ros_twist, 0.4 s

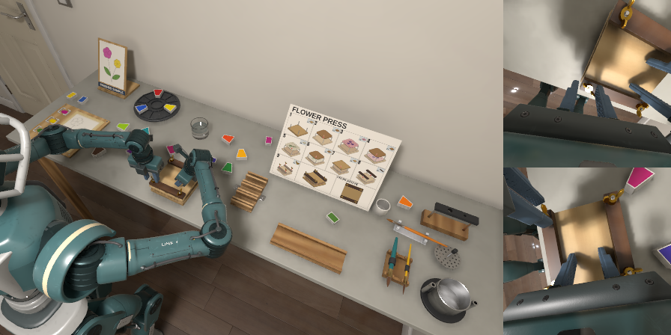R 502 -144 59, 1 49 -87, 100 -1 0, 41. L 445 -52 79, 3 1 -100, 17 -99 0, 31. Base. Camera -47 -657 1046, 58 24 -78, 43 -90 4

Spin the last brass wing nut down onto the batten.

right_twist: {linear: {x: 0.000, y: 0.000, z: 0.000}, angular: {x: 0.00, y: 0.00, z: 0.00}}
right_gripper: {position: 0.040}
left_twist: {linear: {x: -0.043, y: 0.064, z: -0.002}, angular: {x: 0.00, y: 0.00, z: 0.00}}
left_gripper: {position: 0.032}
cmd_vel: {linear: {x: 0.000, y: 0.000}, angular: {z: 0.000}}
